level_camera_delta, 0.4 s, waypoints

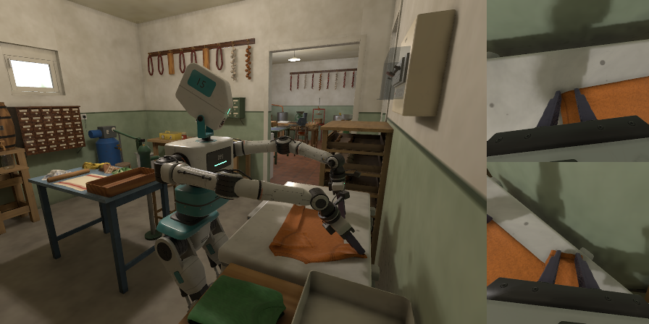R 410 516 773, 63 77 9, 13 0 -99, 36. L 467 519 1044, 17 98 -8, -42 0 -91, 34. Base. Camera 1388, 0 24 97, 100 1 0

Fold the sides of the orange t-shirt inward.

R449446530499518519500 L460451510502500505500
